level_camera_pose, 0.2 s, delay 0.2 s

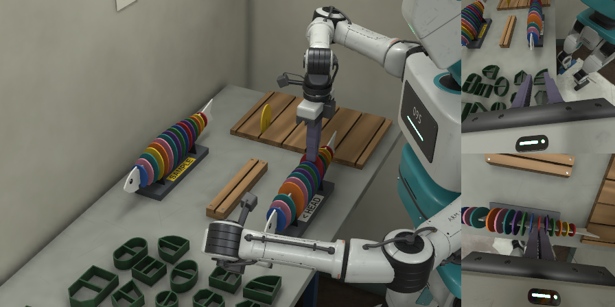R 204 1014 1563, 0 100 0, 46 0 89, 3. L 45 994 1156, 21 71 67, 95 0 -30, 30. Base. Camera 2007, 0 54 84, 100 0 0
R551754641500600500546500589003 L511749539521571567595500470030 B500500500

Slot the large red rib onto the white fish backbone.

R551758641500600500546500589000
